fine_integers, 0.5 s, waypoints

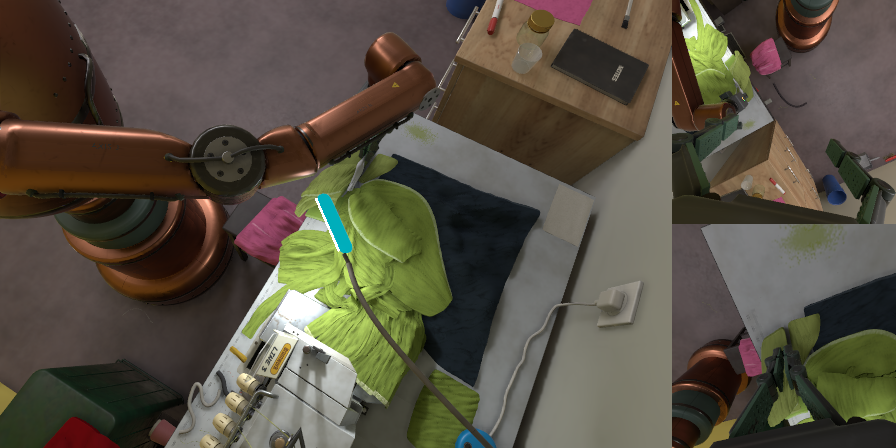R 720 -203 797, -9 -8 -99, 68 -73 0, 4. L 677 -6 1206, 0 0 -100, 0 100 0, 138. Camera 495 -626 1592, 12 31 -94, 96 -28 3
72005,-20265,79748,28784,11289,-1716,360,67687,-614,120571,6,-31405,-4,13800

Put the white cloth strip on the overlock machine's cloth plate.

72067,-20241,85631,28790,11290,-1731,653,67660,-616,120573,7,-31413,-1,13800
